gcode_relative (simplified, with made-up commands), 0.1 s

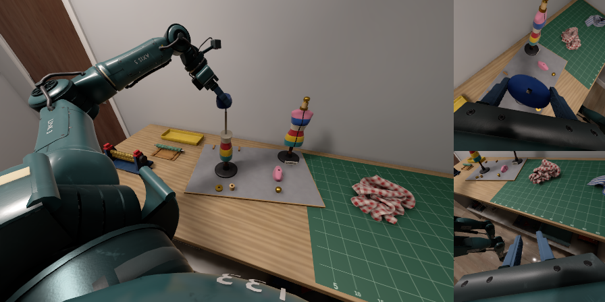R 356 -541 204, 39 66 -65, 86 -50 0, 29. L 490 423 354, 51 -35 -78, -56 -83 0, 79. Base. Head 42 37. Camera 94 58 526, 60 53 -60, 66 -75 0

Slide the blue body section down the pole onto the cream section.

T2 G91 G1 X-0.2 Y-2.9 Z-0.9 A0.0 B0.0 C0.0 S74.3
